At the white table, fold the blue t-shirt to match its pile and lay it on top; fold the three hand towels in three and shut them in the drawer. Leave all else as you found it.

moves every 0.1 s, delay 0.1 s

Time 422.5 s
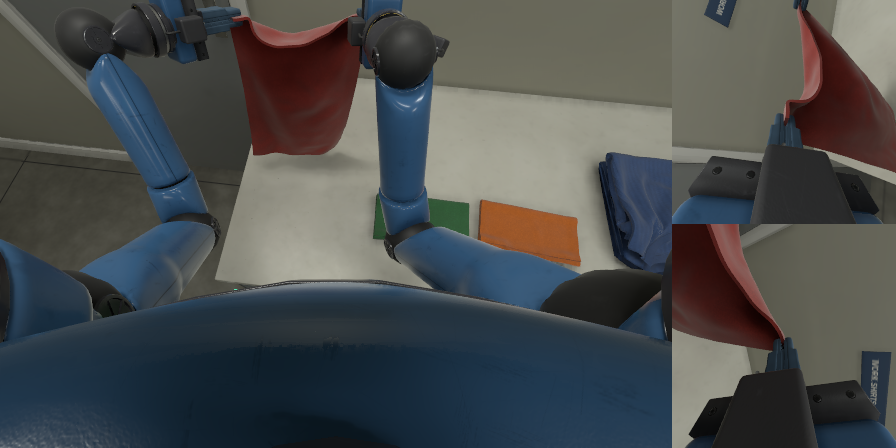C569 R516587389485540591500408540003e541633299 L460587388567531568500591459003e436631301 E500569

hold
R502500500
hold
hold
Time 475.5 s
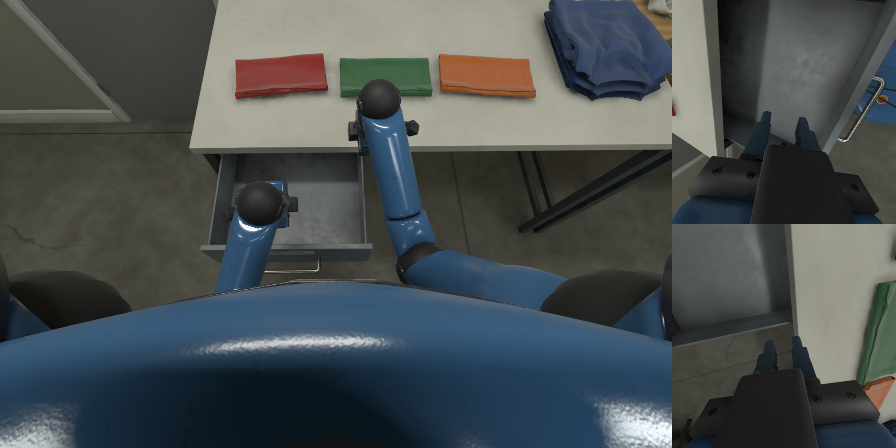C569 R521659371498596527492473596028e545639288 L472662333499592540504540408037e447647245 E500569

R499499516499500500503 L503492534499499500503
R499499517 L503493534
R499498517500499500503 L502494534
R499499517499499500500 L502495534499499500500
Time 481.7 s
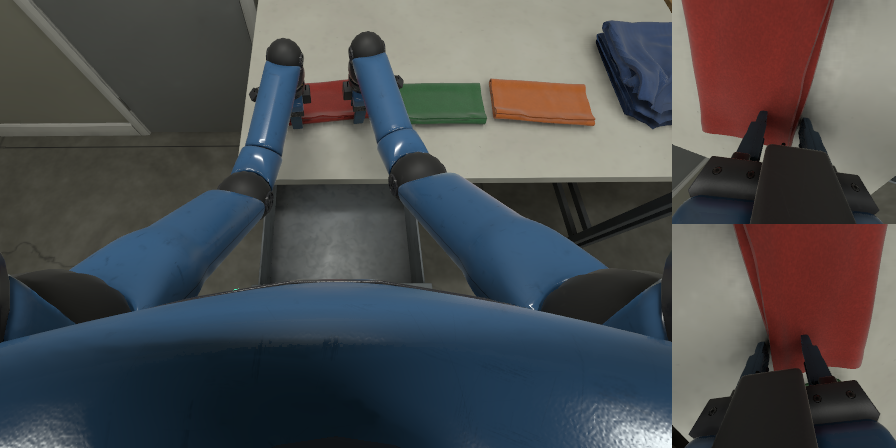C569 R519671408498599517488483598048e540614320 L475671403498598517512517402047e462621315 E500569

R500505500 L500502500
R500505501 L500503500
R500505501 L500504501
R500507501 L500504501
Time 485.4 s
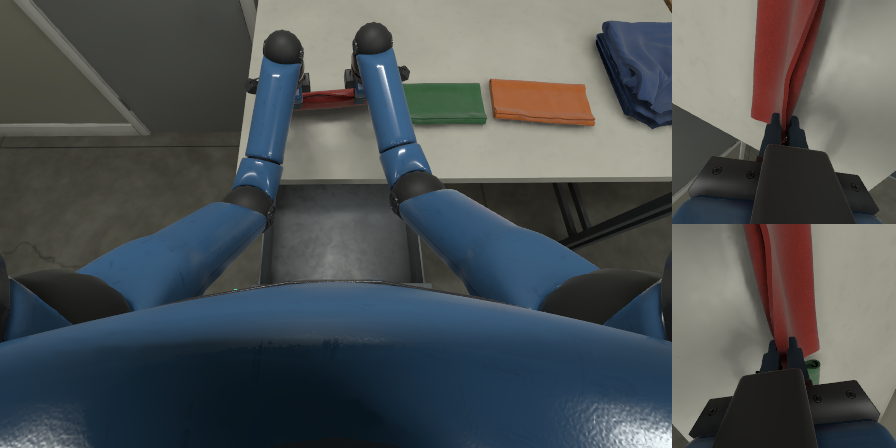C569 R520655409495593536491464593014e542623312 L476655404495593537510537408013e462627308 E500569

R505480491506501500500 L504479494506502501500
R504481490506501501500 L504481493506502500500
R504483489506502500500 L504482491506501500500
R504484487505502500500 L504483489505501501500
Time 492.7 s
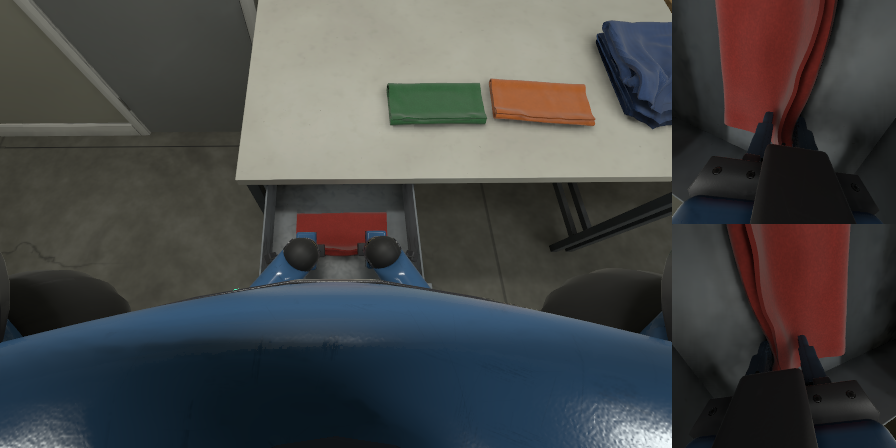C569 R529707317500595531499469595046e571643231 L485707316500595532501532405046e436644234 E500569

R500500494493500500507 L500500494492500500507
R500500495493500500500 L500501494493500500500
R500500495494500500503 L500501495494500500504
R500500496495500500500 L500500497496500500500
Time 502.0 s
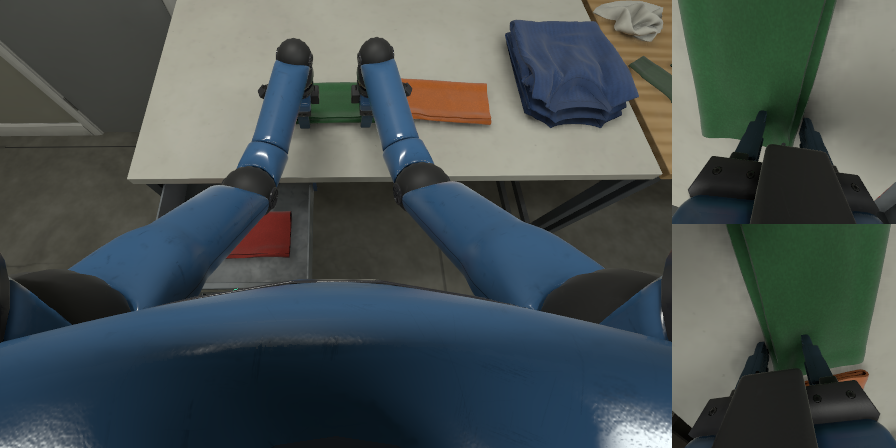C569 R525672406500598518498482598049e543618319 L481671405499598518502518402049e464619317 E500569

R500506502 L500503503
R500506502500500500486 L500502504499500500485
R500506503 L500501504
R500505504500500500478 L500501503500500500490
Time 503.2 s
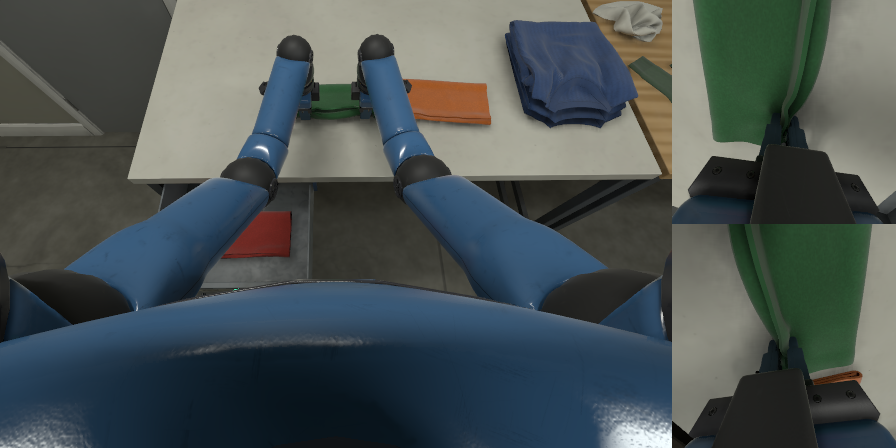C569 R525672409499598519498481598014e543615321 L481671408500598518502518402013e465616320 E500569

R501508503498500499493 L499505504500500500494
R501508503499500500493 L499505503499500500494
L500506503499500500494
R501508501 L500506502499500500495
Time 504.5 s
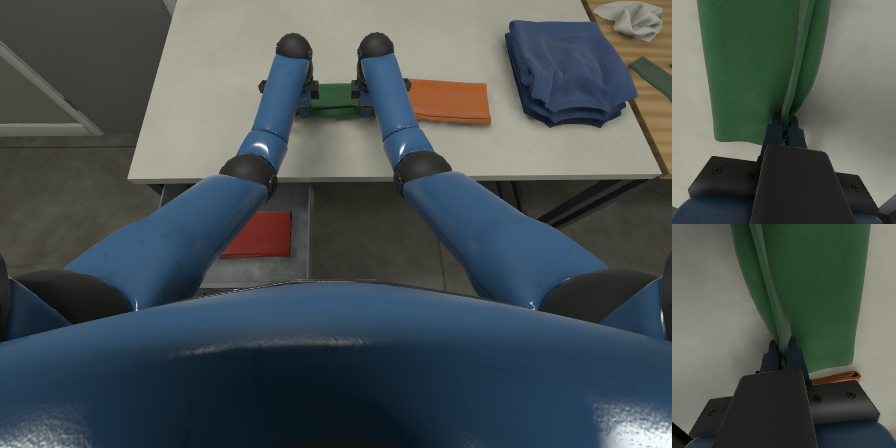C569 R525671410499598519498481598013e542615321 L481671409500598518502518402011e464616320 E500569

R501489499505500500500 L500487499506500501500
R501480496507500500500 L500479497508500501500
R501475494508500500500 L500475494508500501500
R501474493507500500500 L499475494508500500500
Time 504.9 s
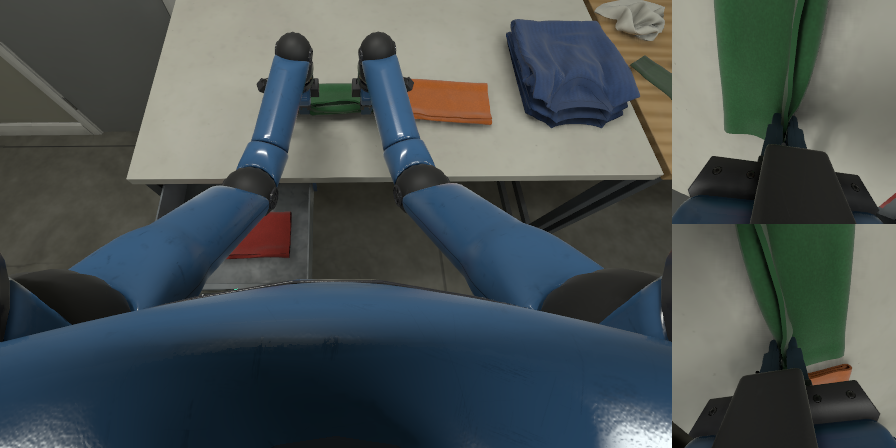C569 R525665408500596527498473596013e543621314 L481664407499596527501527404010e464622313 E500569

R500475494507500500500 L499476495508500500500
R500476495507500500500 L500476496507500500500
R500477495507500500500 L500477494507500500500
R501478493507500500500 L500477493507500500500
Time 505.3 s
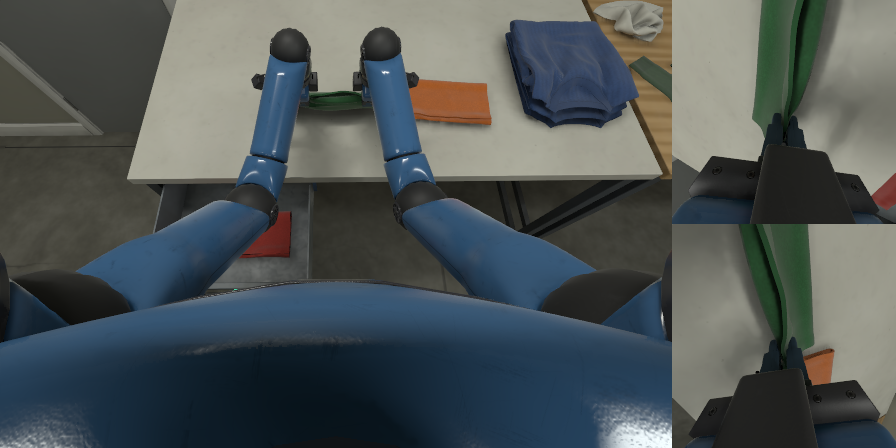C569 R525654406499593538498462593012e544626309 L481653405499592538501538408010e464626308 E500569

R500479491507500500500 L500479491506500501500
R500480489507500500500 L500480489506500501500
R500481487506500500500 L500481487506500500500
R500482486506500500500 L500482486506500500500
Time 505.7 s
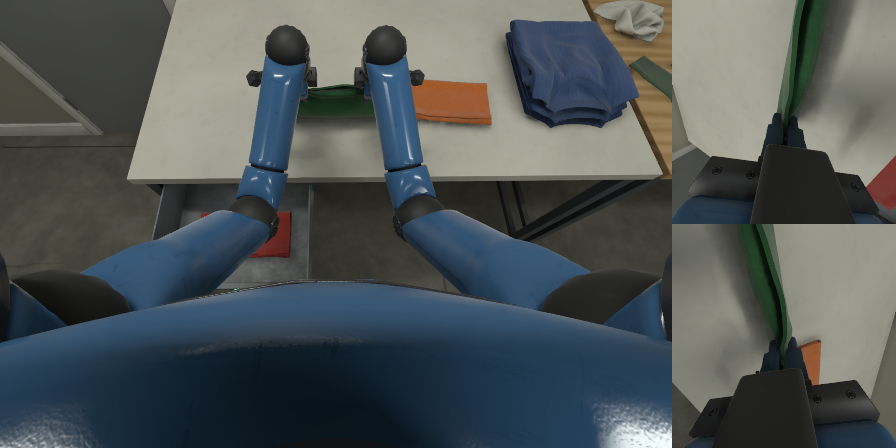C569 R525645402499588547498453588012e544630304 L481644401499588547501547412010e464630304 E500569

R500483484506500500500 L500483485506500500500
R500483483505501500500 L500484483506500500500
R500485483504501500500 L500485483505500500500
R500489484504500500500 L500488485504500501500
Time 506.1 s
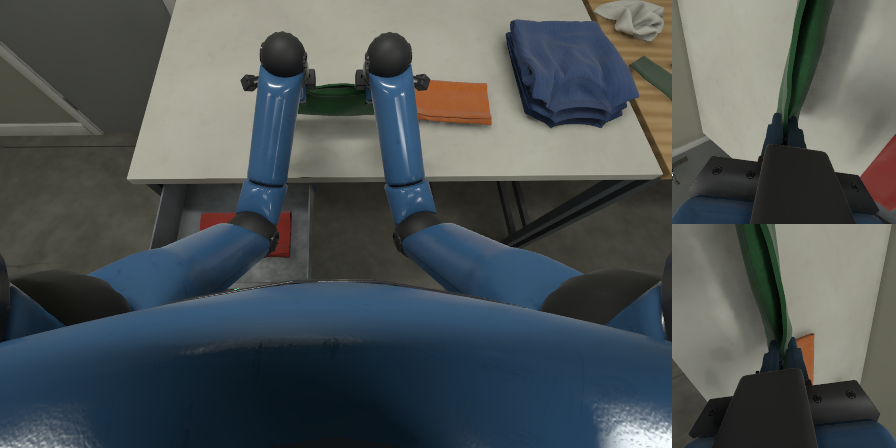C569 R525637394499584555499445584012e544633298 L481637394499583555501555417010e463634298 E500569

R500492488503500500500 L500492489503500501500
R500495491502500500500 L500495492502501500500
R500497496 L500497496
hold
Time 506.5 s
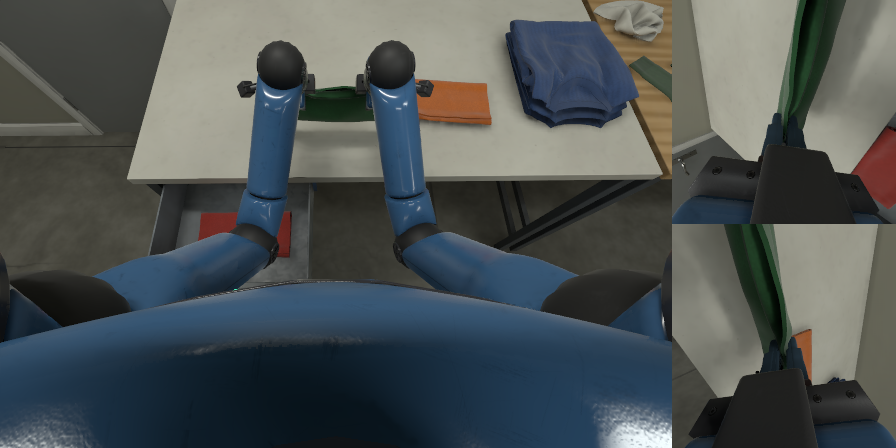C569 R525634389499581558499442581012e544635295 L481633389499581558500558419009e463635295 E500569

hold
hold
hold
hold
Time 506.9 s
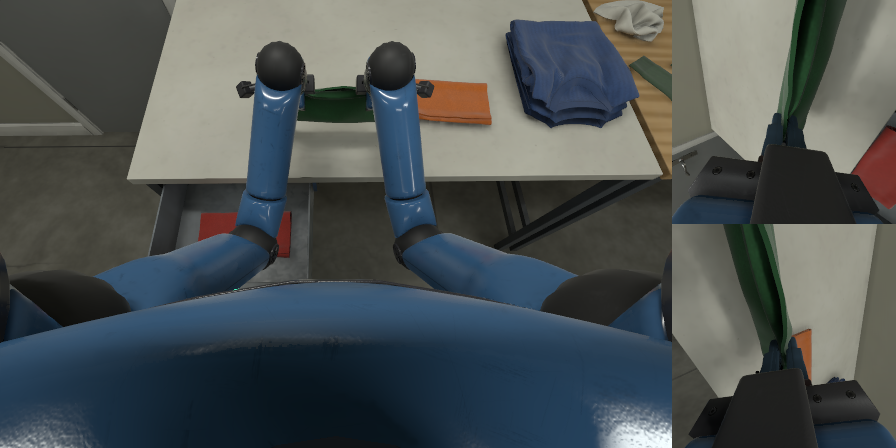C569 R525634390499581558499442581012e544635295 L481633389499581558500558419009e463635295 E500569

hold
L501500499
hold
hold
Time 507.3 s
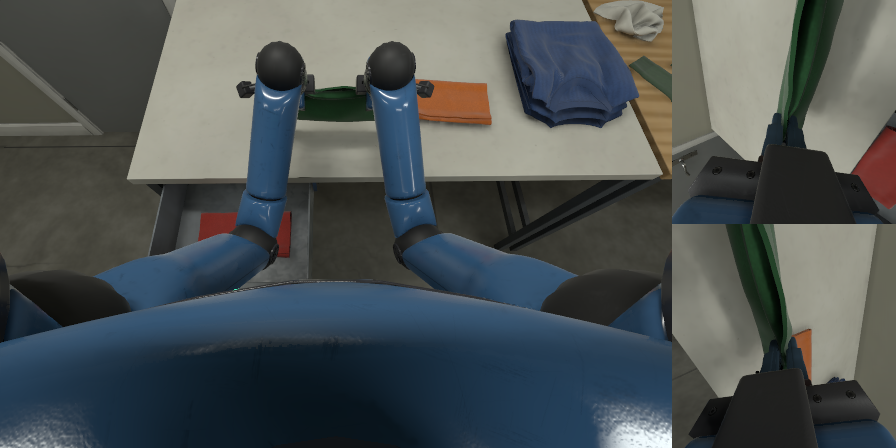C569 R525634390499581558499442581012e544635295 L481633389499581558500558419009e463635295 E500569

hold
hold
hold
hold
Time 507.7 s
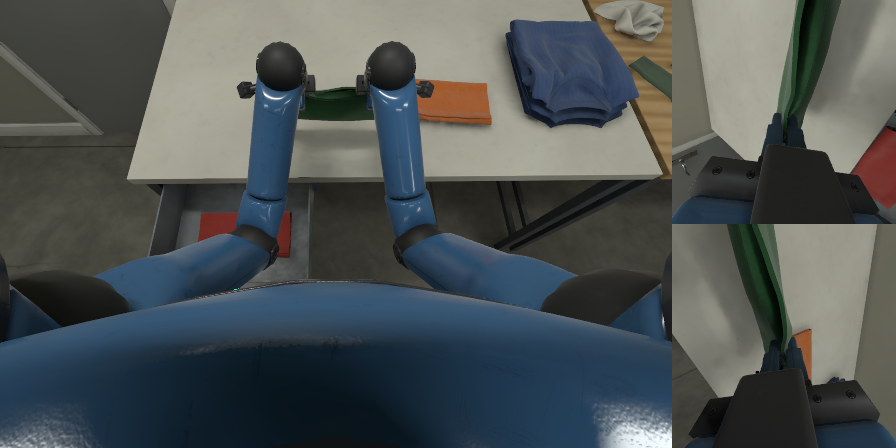C569 R525634390499581558499442581012e544635295 L481633389499581558500558419009e463635295 E500569

hold
B500501500
B500508500
B500519500
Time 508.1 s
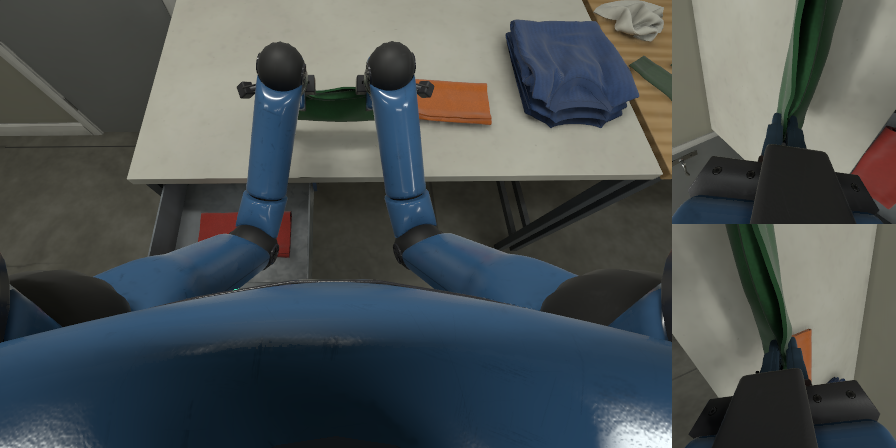C569 R525634390499581558499442581012e543635295 L481633389499581558500558419009e462635295 E500569

B500530500
R495499499 B500539500
B501547501
B501554501
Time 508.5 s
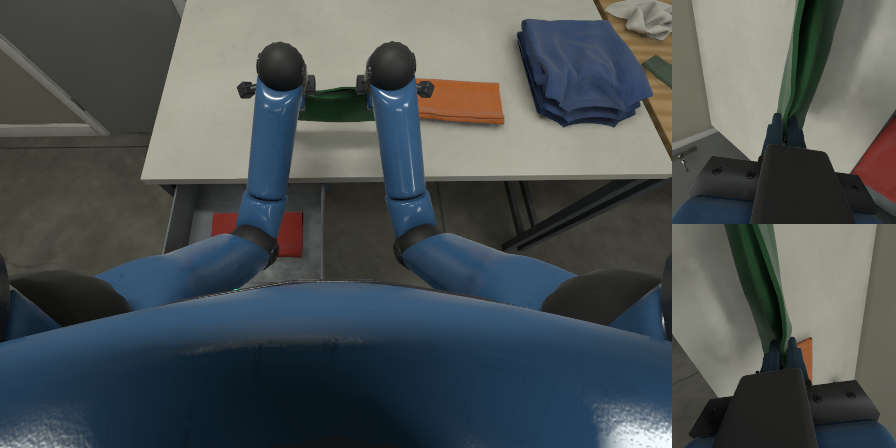C569 R525634389499581558499442581012e541635295 L481633389499581558500558419009e460635295 E500569

B500557500
B500559500
B500559501
B500557501
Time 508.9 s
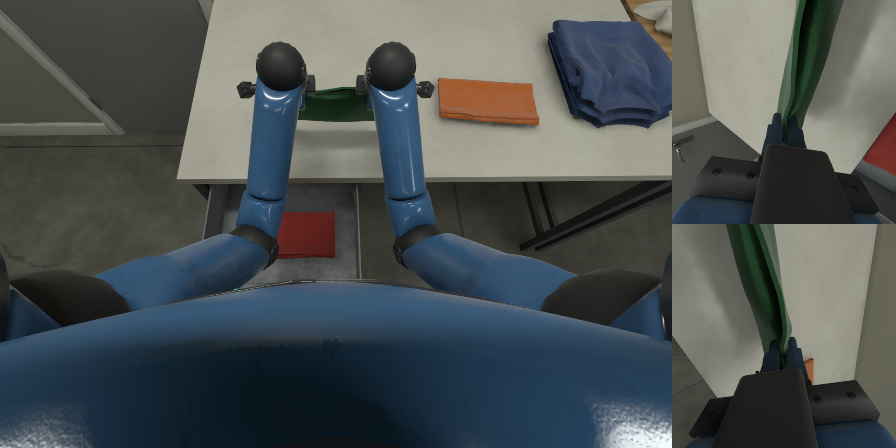C569 R525634389499581558499442581012e541635295 L481633389499581558500558419009e460635295 E500569

B500552501
B501546500
B501538500
B500528500
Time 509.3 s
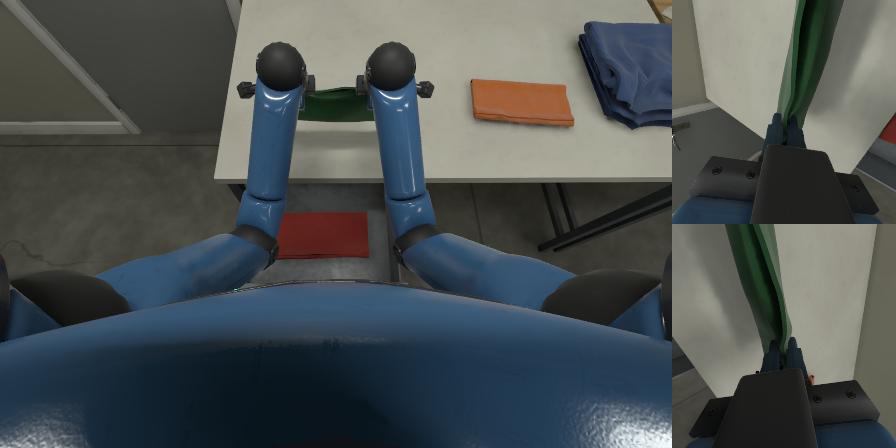C569 R526634389500581558499442581012e544635295 L482633389499581558500558419009e462635295 E500569

B500517500
B500507500
hold
hold
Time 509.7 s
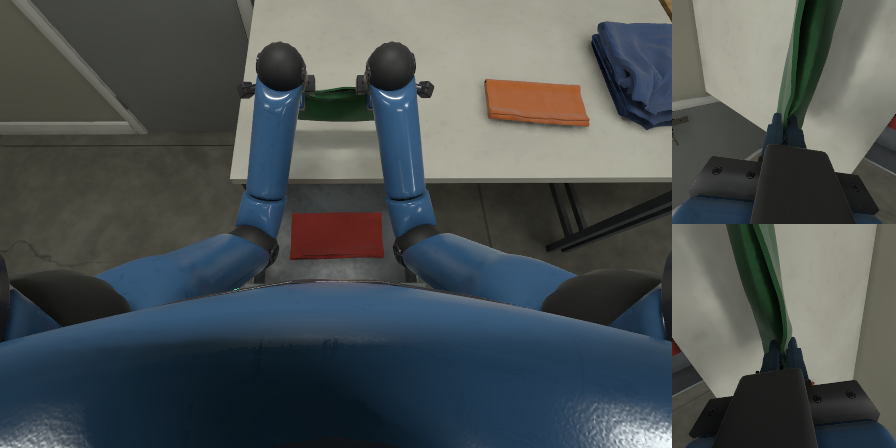C569 R526634389500581558499442581012e545635295 L482633389499581558500558419009e464635295 E500569

hold
hold
hold
hold
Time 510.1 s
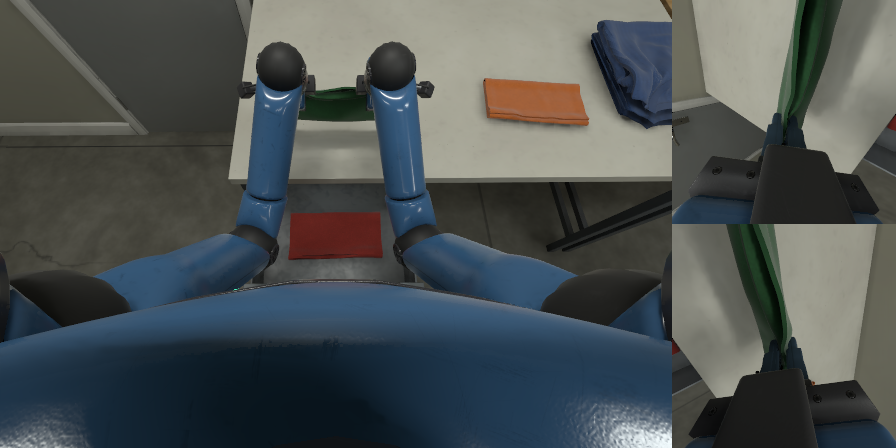C569 R525634389499581558499442581012e544635295 L481633389499581558500558419009e463635295 E500569

R500499493501500500500 L500499493501500500500
R500499486502500500500 L500499486
R500499479502500500500 L500499479502500500500
R498499474502500500500 L499499474503500500500
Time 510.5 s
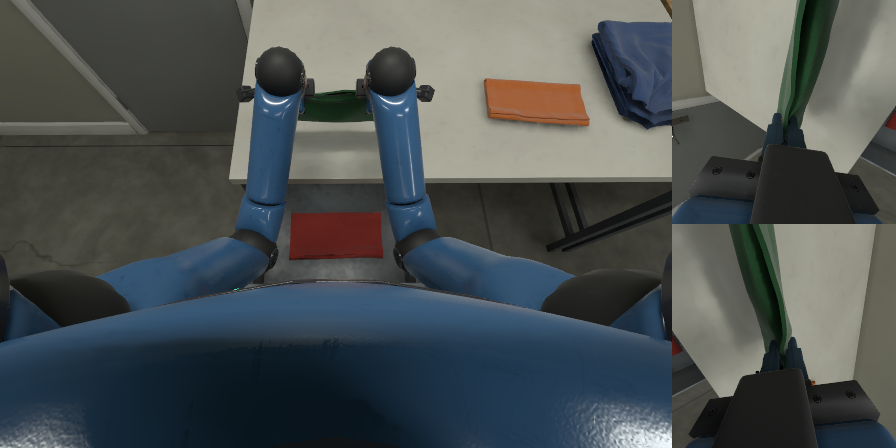C569 R525634385499580559499441580012e545638290 L481633385499581559500559419009e462638290 E500569

R498500472502501500500 L497500472
R499500472 L498501473501500499500
R499500474501500500500 L499501474
R499501475 L499502475
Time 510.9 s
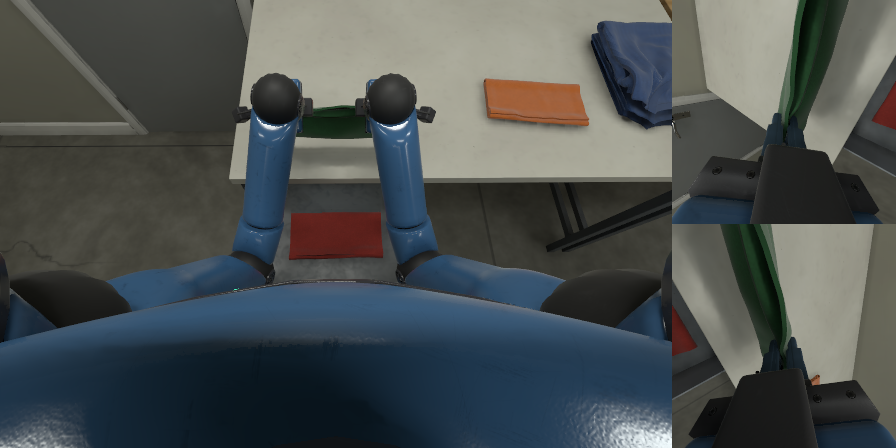C569 R525634373500579561499439579012e546642281 L481634373500579561501561421009e460642281 E500569

R499501476 L499502476
R500501476 L500503476
R500505476499500500500 L500506476499500500500
R500509475497500500500 L499509476498500500500
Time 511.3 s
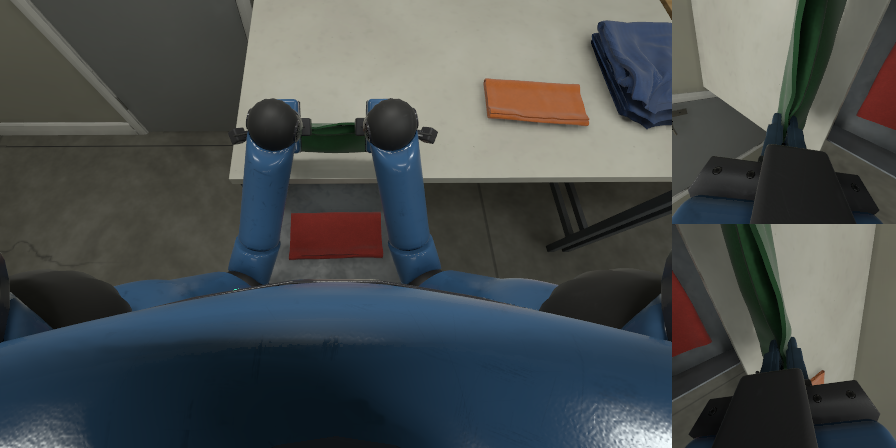C569 R524635363500579562499438579012e548644273 L480635362500579561501561421009e458644272 E500569

R500514475496500500500 L500514475497500501500
R500518475495500500500 L500519475495500501500
R500522477495500500500 L500522477494500500500
R500524480494500500500 L500523479494500500500
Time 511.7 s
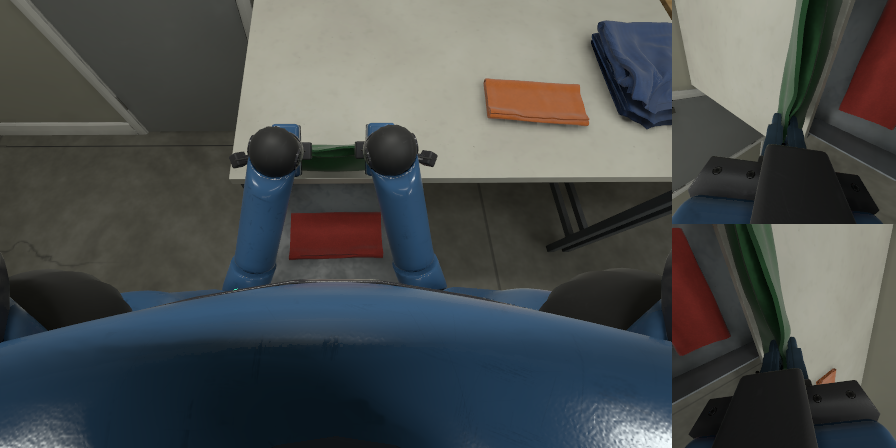C569 R524641352500582557499443582012e552646264 L480642351500582557500557418009e455646262 E500569

R500524484494500500500 L500524484495500500500
R500524489495500500500 L500524489495500500500
R500524493495500500500 L500524494495500500500
R500524496495500500500 L500524496495500500500
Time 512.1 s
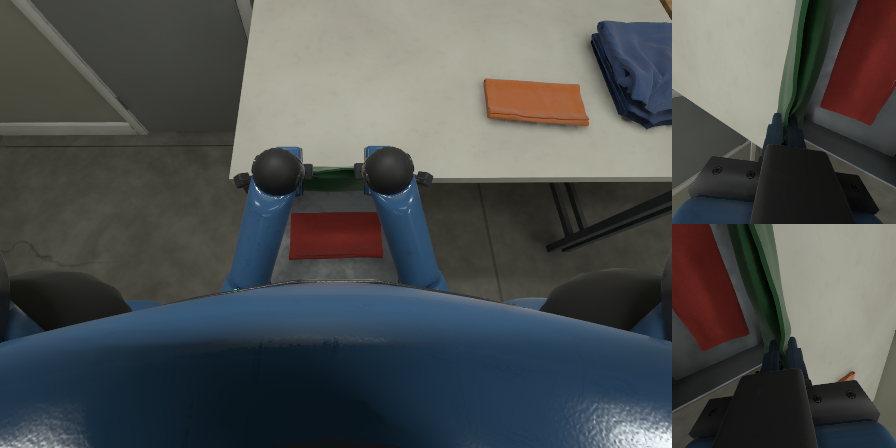C569 R524652346500587550499450586012e555647257 L480652345500587550500550413009e452647256 E500569

R500525498496500500500 L500525498496500500500
R500526498497500500500 L500526498497500500500
R500525498497500500500 L499524498497500500500
R500522498497500500500 L499521498497500500500
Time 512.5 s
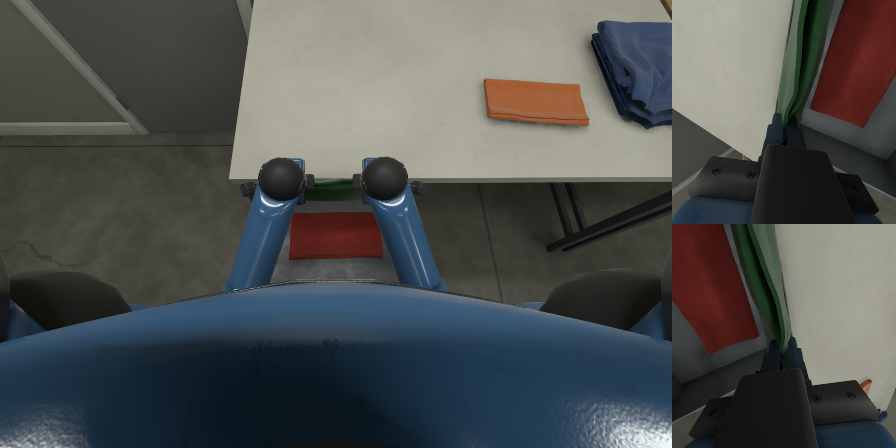C569 R524664344500589545499455589012e557647254 L480664344500589545500545411009e450647253 E500569

R500516499498500500500 L500517499
R500511500499500500500 L501512500499500500500
R500506500499500500500 L500506500
hold
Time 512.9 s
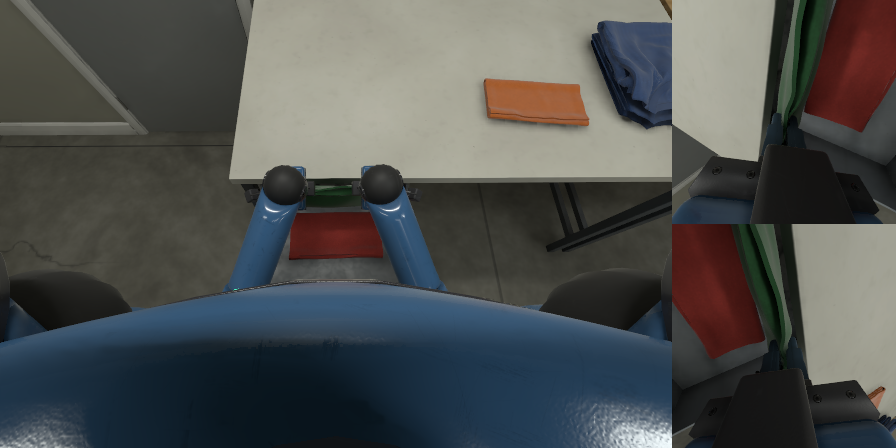C569 R524671344500590543499457590012e558647253 L480671344500590543500543410009e450647251 E500569

L500499499
hold
L500499500499500500500
hold
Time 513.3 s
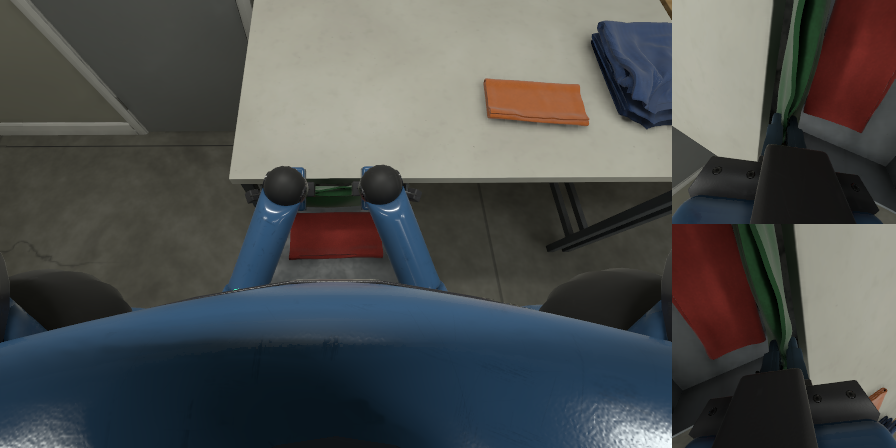C569 R524671344500590543499457590012e558647253 L480671344500590543500543410009e450647251 E500569

L500500500
hold
hold
hold
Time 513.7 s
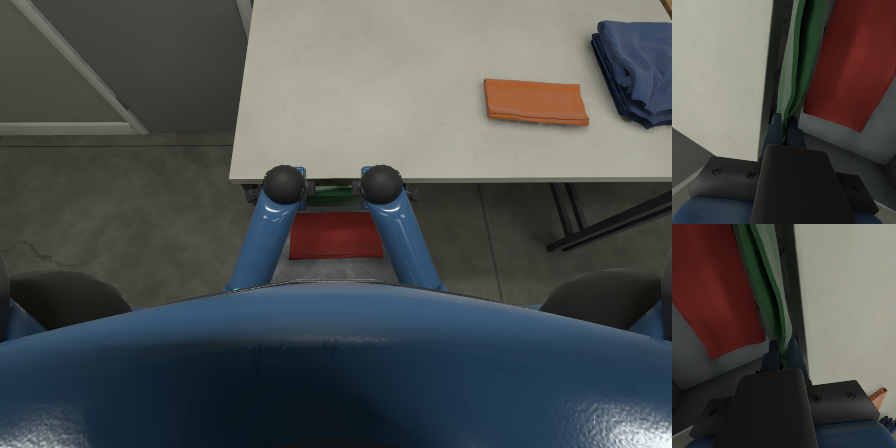C569 R524671344500590543499457590012e558647253 L480671344500591542500542409009e450647252 E500569

hold
hold
R501504497499500500500 L501504498499500500500
R502509495498500500500 L502509496
R502515494498500500500 L502514494499500500500
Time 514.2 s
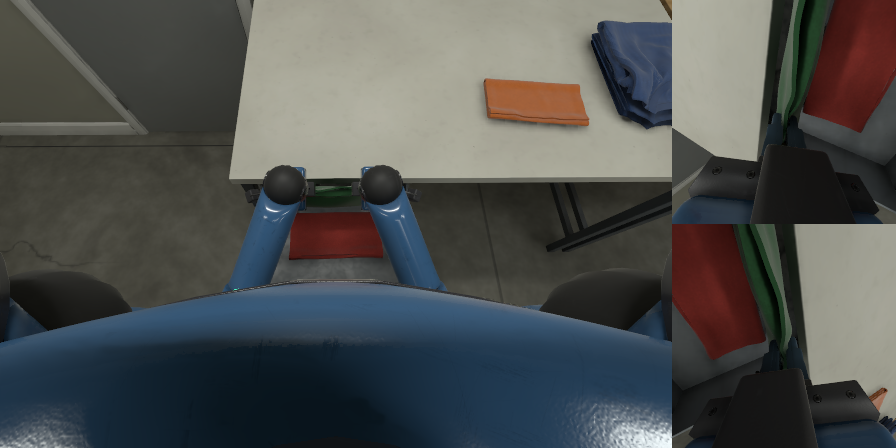C569 R524672343500591542499458591012e558647252 L481672343500591541501541409009e449647251 E500569

R501518492 L501518492498499500500
R500519491 L500520491
R500520491 L500520491
R500519491 L500519490
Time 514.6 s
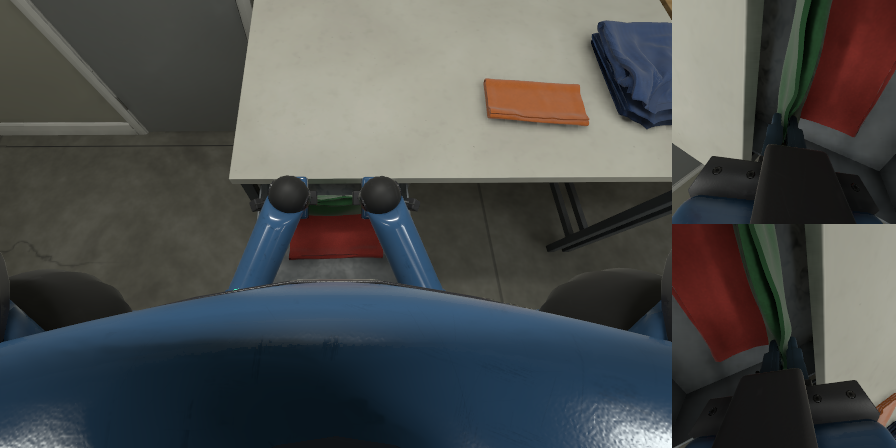C569 R525680340500591541499459591012e561647247 L481680340499592540501540408009e447647246 E500569

R500518489 L500518489
R500518487 L500518487
R500517486 L500517486
R500516485 L499516485
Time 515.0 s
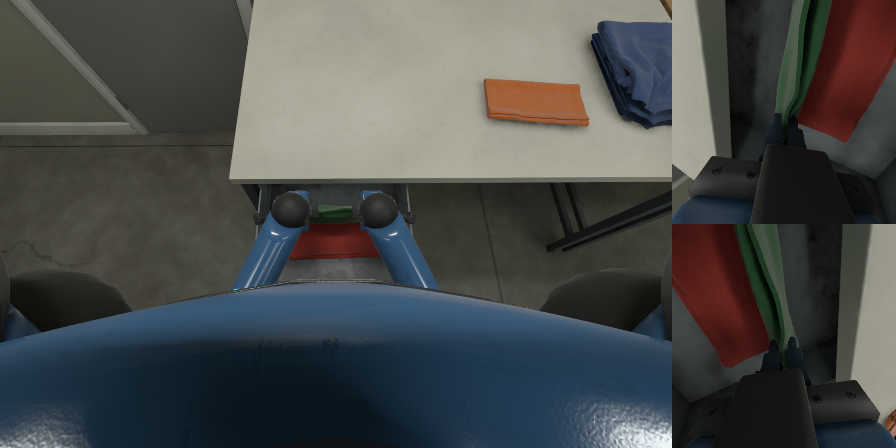C569 R525688335500591541499459591012e564646242 L481688335499592540501540408009e444646241 E500569

R500516484 L499515485
R500515484 L500515484
R500514484 L500514484
R500513483 L500513483501501499500
